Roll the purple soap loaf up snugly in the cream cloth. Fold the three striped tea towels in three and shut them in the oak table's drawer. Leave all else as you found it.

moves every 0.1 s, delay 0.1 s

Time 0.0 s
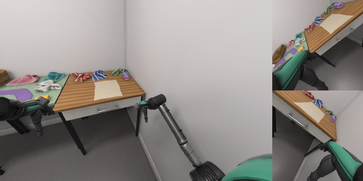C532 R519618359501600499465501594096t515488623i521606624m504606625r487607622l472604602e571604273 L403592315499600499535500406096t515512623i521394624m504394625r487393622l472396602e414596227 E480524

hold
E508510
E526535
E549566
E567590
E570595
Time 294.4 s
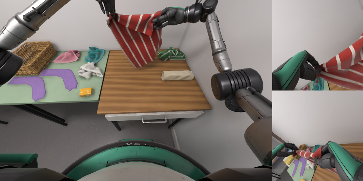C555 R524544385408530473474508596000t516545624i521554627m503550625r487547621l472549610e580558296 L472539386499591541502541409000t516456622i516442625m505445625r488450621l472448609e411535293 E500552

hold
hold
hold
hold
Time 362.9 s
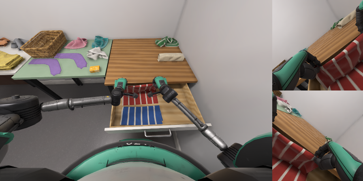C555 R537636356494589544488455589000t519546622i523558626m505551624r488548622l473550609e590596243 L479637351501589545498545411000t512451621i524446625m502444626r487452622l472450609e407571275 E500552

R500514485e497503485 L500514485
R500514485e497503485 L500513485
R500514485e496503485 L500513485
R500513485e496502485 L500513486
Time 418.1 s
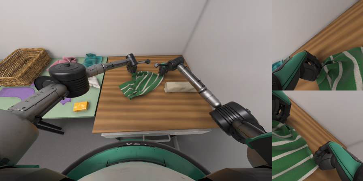C555 R551630378500600500492500600000t516546622i523556626m503555624r487551622l472553609e587581276 L495634387500600500510500400000t517457622i522443625m505445624r488448622l472446609e449556298 E500552

R500497500 L499497499
R500493500 L499491498500501500500t502480491
R500487500 L497484496500502500500l501501500
R500482499e507494502 L496479494500503500500t502479490i499516494r500501500
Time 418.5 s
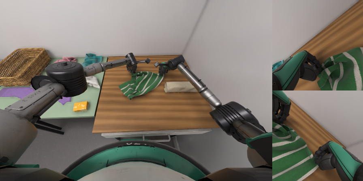C555 R551628378500600500492500600000t516546622i523556626m503555624r487551622l472553609e588581276 L494632386500600500509500400000t516457622i521443625m504446624r488449622l472446609e447556298 E500552

R500480499 L494476493500503500500
R499480499500499500500 L494476492500503500500m500506497l500501500
R498480498 L493476491500503500500
R498480498 L494477491500503500500t503480491r500501500
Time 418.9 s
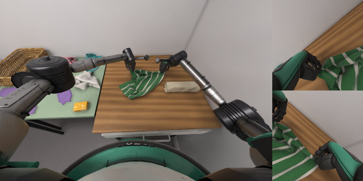C555 R551621378500600500492500600000t516546622i523556626m503555624r487551622l472553609e590579277 L492622383500600500504500400000t515456622i523445625m504446624r488450622l473448609e438551299 E500552

R496480498501500500500 L493477491500502500500
R494480497 L492478490501502500500e479486498
R493480497502500501500 L491478489502503500500i496515494l500501500
R493480497 L492479489501503500500m501507497
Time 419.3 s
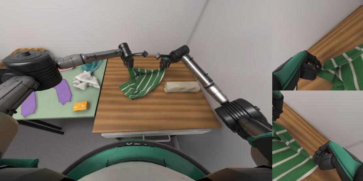C555 R549613377500600501492499600000t516546622i523556626m503555624r487551622l472553609e591578278 L489613379500600502501502400000t514455622i523445625m504446624r488450622l473448609e429547298 E500552

R494483497501500500500 L493482491501502500500
R496487498501500500500 L495486494501502500500t505480490
R498493499 L497492496i500517493
hold
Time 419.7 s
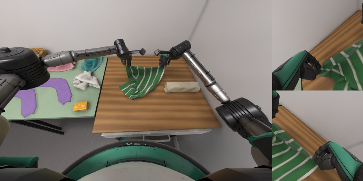C555 R547606376500600503492496600000t516546622i523556626m503555624r487551622l472553609e591577278 L487607376500600504498504400000t513456622i519444626m504446625r488450622l472449609e422543297 E500552

R500499500
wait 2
R500499500 L500499500
R499495498 L498494498
R497488496501499500500 L496488496
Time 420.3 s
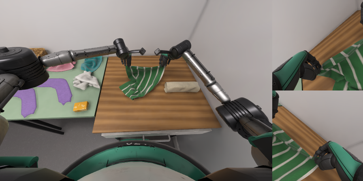C555 R547606376499600503492497600000t516546622i523556626m503555624r487551622l472553609e591577278 L487606376500600504498504400000t513456622i520444626m504446625r488450622l472449609e421543296 E500552

R495480494 L494481492501501500500
R494475493502499500500 L493475490502502500500
R494472492502499500500 L492472489502502500500
R494472491501498500500 L492472489501502500500e484485494
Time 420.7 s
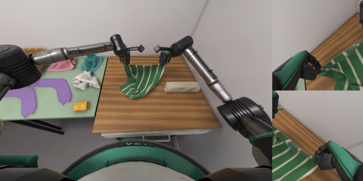C555 R545599374499600505491495599000t516546622i523556626m503555624r487551622l472553609e592576279 L485599373500600505496505400000t513456622i520444626m504446625r488450622l472449609e416541295 E500552

R494472490501498500500 L492472488501502500500
R494473490502498500500 L493473487502501500500
R494473488502498500500 L493473486502501500500
R495473487502498500500 L493473486502501500500
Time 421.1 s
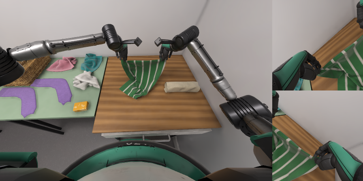C555 R542588370499600508488492599000t516546622i523556626m503555624r487551622l472553609e594574280 L482588368500600508494508400000t513456622i520444626m504446625r488450622l472449609e410535292 E500552

R495473486502498500500 L494473485502501500500
R495473486503498500500 L494474485502501500500
R495474486503498501500 L494473485502501500500e487488491
R495474486502497501500e505492502 L494474486502501500500e488488491
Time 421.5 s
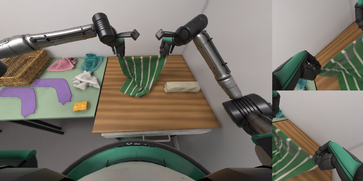C555 R540576365499599511485489598000t516546622i524556626m503555624r487551622l472553609e595572280 L480577362501599511493511401000t513456622i520444626m504446625r488450622l472449609e404532288 E500552

R495474486502497500500 L494474485502501500500e489489491
R496472486502498500500 L494473485503501500500e490490491
R497474486502499500500 L496474485503501500500e490491491
R499473486502499501500 L497473485
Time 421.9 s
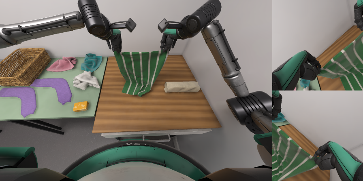C555 R538566359497599515482485597000t516546622i524556626m503555624r487551622l472553609e596569281 L478566356501599515492515401000t513456622i520444626m504446625r488450622l472449609e399527284 E500552

R500473484502499501500 L499474484502501500500
R500475484502500500500 L499474484502500500500
R500473484503500500500 L500474484502500500500
R500473484 L500473484502500500500
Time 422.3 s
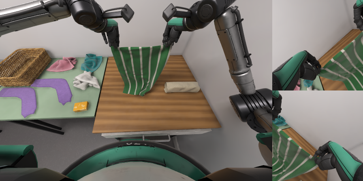C555 R538555353497598518482482597000t516546622i524556626m503555624r487551622l472553609e597566283 L477555350502598519491519402000t513456622i520444626m504446625r488450622l472449609e397524282 E500552

R501474484502500500500 L499474484502500500500
R500473484502500500500 L499474484502500500500
R500474484502500500500e502487507 L499474484502500500500e497487494
R500475484502500500500e509480505 L499475484502500500500
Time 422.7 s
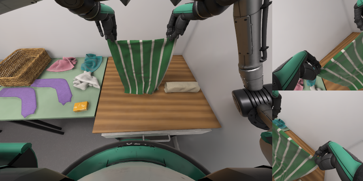C555 R538544346496598522482478596000t516546622i524556626m503555624r487551622l472553609e597563285 L477544344502598522491522403000t513456622i520444626m504446625r488450622l472449609e396520280 E500552

R501480486e514477502 L500479486
R501485489e513479500 L500485489501500500500
R500492495500500501500e508487499 L500492494
R500497499
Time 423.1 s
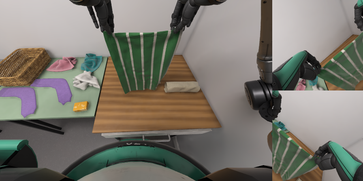C555 R538535341496597524482476595000t516546622i524556626m503555624r487551622l472553609e601554286 L477535338502597524491524403000t513456622i520444626m504446625r488450622l472449609e395516278 E500552

hold
hold
hold
hold
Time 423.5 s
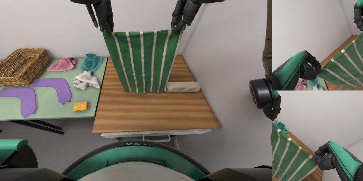C555 R538535340495597524482476595000t516546622i524556626m503555624r487551622l472553609e602553286 L477535337502597524491524403000t513456622i520444626m504446625r488450622l472449609e395516278 E500552

hold
hold
hold
hold
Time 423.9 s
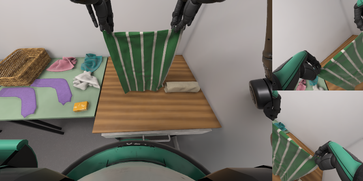C555 R538535340495597524482476595000t516546622i524556626m503555624r487551622l472553609e602553286 L477535337502597524491524403000t513456622i520444626m504446625r488450622l472449609e395516278 E500552

hold
hold
hold
hold
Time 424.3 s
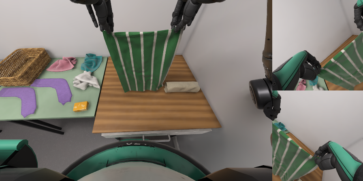C555 R538535340495597524482476595000t516546622i524556626m503555624r487551622l472553609e602553286 L477535337502597524491524403000t513456622i520444626m504446625r488450622l472449609e395516278 E500552

B497500500
B488500500
B475500500
B462500500
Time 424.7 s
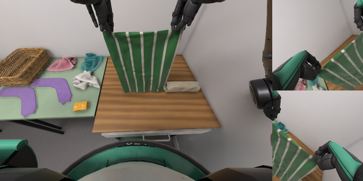C555 R538535340495597523482476595000t516546622i524556626m503555624r487551622l472553609e602553285 L477535337502597524491524403000t513456622i520444626m504446625r488450622l472449609e395515276 E500552

B450500500
B441500500
B435500500
B434500500
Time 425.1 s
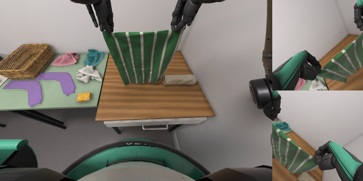C555 R538535340495597524482476595000t516546622i524556626m503555624r487551622l472553609e602553286 L477535337502597524491524403000t513456622i520444626m504446625r488450622l472449609e395516277 E500552

B434500500
B438500500
B444500500
B453500500
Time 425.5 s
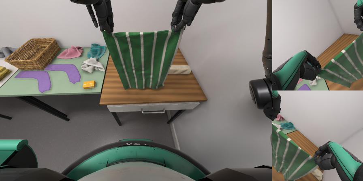C555 R538535340495597524482476595000t516546622i524556626m503555624r487551622l472553609e602553286 L477535338502597524491524403000t513456622i520444626m504446625r488450622l472449609e395516278 E500552

B463500500
B476500500
B490500500
hold
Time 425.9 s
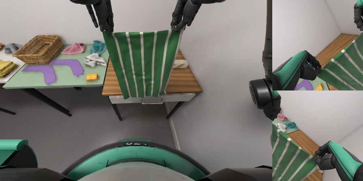C555 R538534341495597524482475595000t516546622i524556626m503555624r487551622l472553609e602553287 L477535338502597525491525404000t513456622i520444626m504446625r488450622l472449609e395516279 E500552

hold
hold
hold
hold
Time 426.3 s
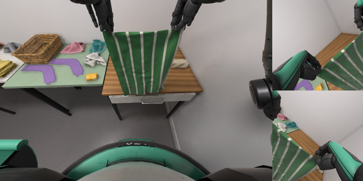C555 R538535340495597523482476595000t516546622i524556626m503555624r487551622l472553609e602553285 L477535337502597524491524403000t513456622i520444626m504446625r488450622l472449609e395515277 E500552

hold
hold
hold
hold
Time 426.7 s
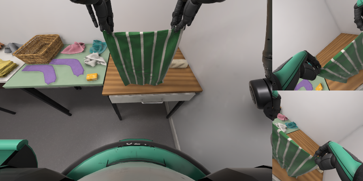C555 R538535340495597524482476595000t516546622i524556626m503555624r487551622l472553609e602553286 L477535338502597524491524403000t513456622i520444626m504446625r488450622l472449609e395516278 E500552

hold
hold
hold
hold
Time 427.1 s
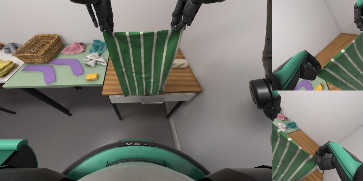C555 R538535340495597524482476595000t516546622i524556626m503555624r487551622l472553609e602553286 L477535337502597524491524403000t513456622i520444626m504446625r488450622l472449609e395516278 E500552

hold
hold
hold
hold
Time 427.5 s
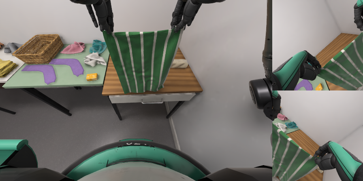C555 R538535340495597524482476595000t516546622i524556626m503555624r487551622l472553609e602553286 L477535337502597524491524403000t513456622i520444626m504446625r488450622l472449609e395516278 E500552

hold
hold
hold
hold
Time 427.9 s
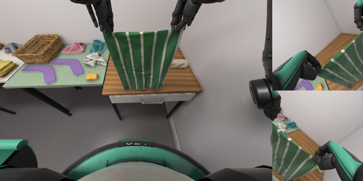C555 R538535340495597524482476595000t516546622i524556626m503555624r487551622l472553609e602553286 L477535337502597524491524403000t513456622i520444626m504446625r488450622l472449609e395516278 E500552

hold
hold
hold
hold
